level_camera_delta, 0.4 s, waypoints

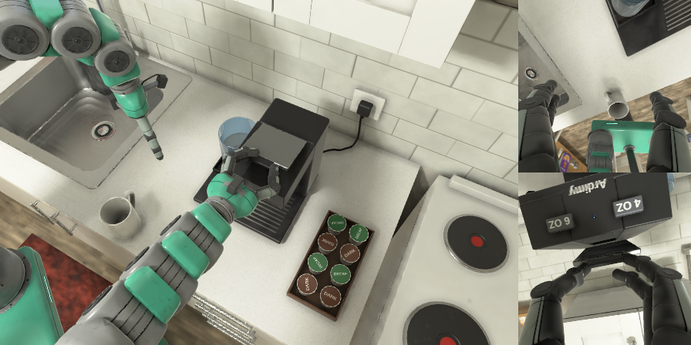R -7 641 419, 46 30 84, -84 -16 52, 36, tips 0 -28 145, 12 33 147, -12 18 144. L -272 692 543, 0 100 0, 51 0 -86, 126, tips 0 75 145, 12 -74 147, -12 -74 147. Camera 943, -1 85 53, 100 2 0

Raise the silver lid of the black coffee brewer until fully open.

R518445534503500498487t500508499i500488498m500504501 L500500500
